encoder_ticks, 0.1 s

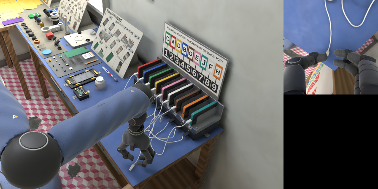R joints 84 88 -101 112 -76 -8 168, 495 -659 42, -2 -2 -100, 57 -82 0, 16, tips 0 -20 158, 15 18 160, -15 19 160. Torso joints 703. Base. Camera 107 -1206 1001, 45 60 -66, 81 -59 1
3005,3053,893,3328,1186,1960,3965,16,0,-20,158,15,18,160,-15,19,160,703,0,0,2048

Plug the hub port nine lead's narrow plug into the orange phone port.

3003,3055,892,3331,1191,1954,3975,16,0,-20,158,15,19,159,-15,18,160,703,0,0,2048
